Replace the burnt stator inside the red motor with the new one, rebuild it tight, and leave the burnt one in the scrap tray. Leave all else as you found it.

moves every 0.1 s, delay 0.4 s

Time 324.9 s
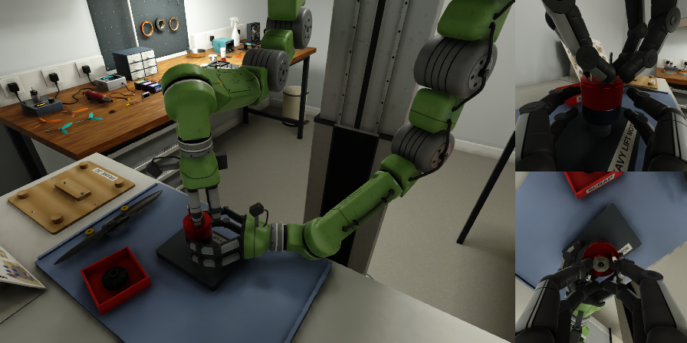C533 R476603366500600500476500597019t519483647i518518646m482507643r482493643e507550437 L472617365400500504504500600072t519544646i518456646m482457647r482544646e593580397

R494499495500560500500t500514494i500483493m500493496r500507496
R493499496500560500500t500515494i500480492m500492496r500508496
R493499498500560500500t500517493i500478491m500490495r500510495
R492499500500560500500
R492499502500560500500i500479491
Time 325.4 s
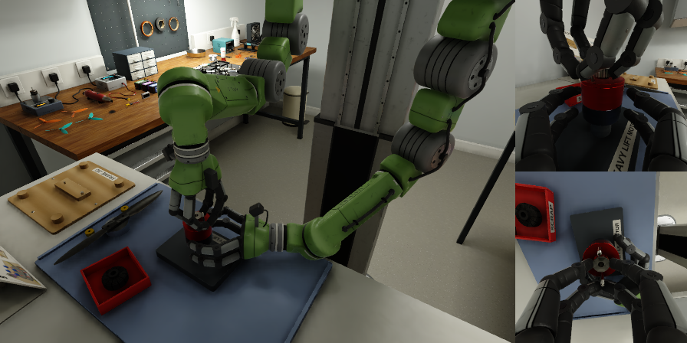C533 R475603362500600500572500569019t518483647i518518646m482507643r482494643e506554432 L472617365400500504504500600072t519544646i518456646m482457647r482544646e593580397

R493499504500560500500
R494499506500560501500t500514494i500482493m500494497r500506497
R495499507500560501500t501515493i500480491m500492496r500508496
R496499508500560500500t501514494i500482493m500494497r500506497
R498499509500560500500t501516493i499480491m500492496r500508496
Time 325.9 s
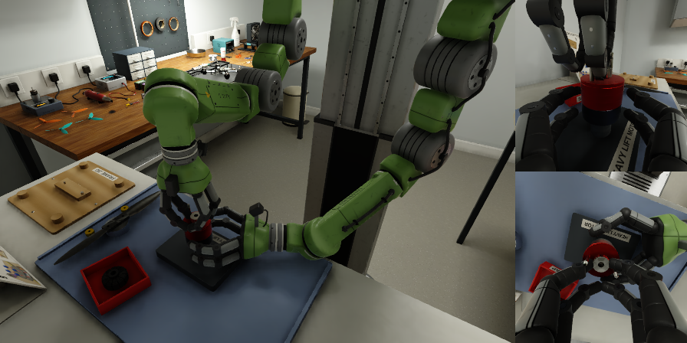C533 R470603361500600500594500466018t518483646i518518646m482506642r482494642e503559428 L472617365400500504504500600072t519544646i518456646m482457647r482544646e593580397

R500499509500560500500t500514494i499482493m500494497r500506497e501504504
R502499509500560500500t500509496i499489496m500501500r500499500e502501505
R504499509500560500500t500508497i499490497m500502501r500499501e504499506
R506499508500559500500i499491497m500502501r500498501e504500506
R507499507500556500500i499491497e504503506
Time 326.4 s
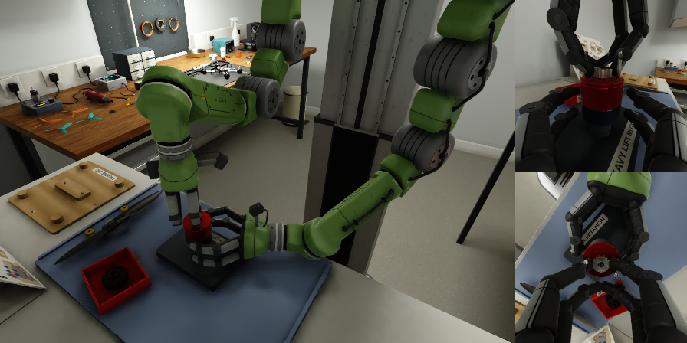C533 R467603365500600500510500401018t518483646i518518646m482506642r482494642e502564429 L472617365400500504504500600072t519544646i518456646m482457647r482544646e593580397

R507500505500550500500i499491497e503505504
R505500503500531500500i499490497
R502499501500511500500i499490497
Rt501509497i499488496m500498499r500502499
Rt501511496i499485495m500496498r500504498
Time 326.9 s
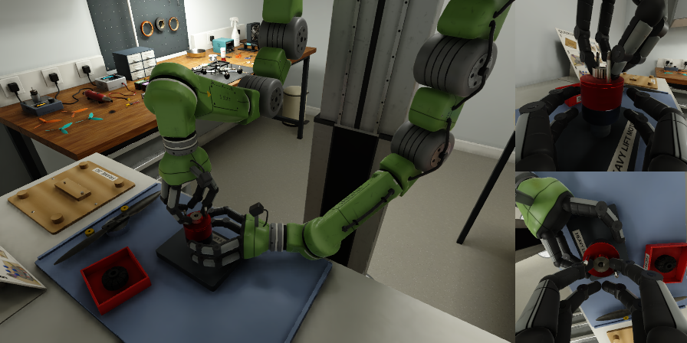C533 R469603369500600500424500435019t518483646i518518646m482508643r482492643e504565433 L472617365400500504504500600072t519544646i518456646m482457647r482544646e593579397

Rt501509497i499488496
R501499500500499500500t500503499i500496499m500499500r500501500
R500499500500497500500t499500500i500501500m500502501r500498501
R499499500500487500500t500499500i500502500m500503501r500497501
R498500498500475500500t500498500i500502500m500503501r500497501
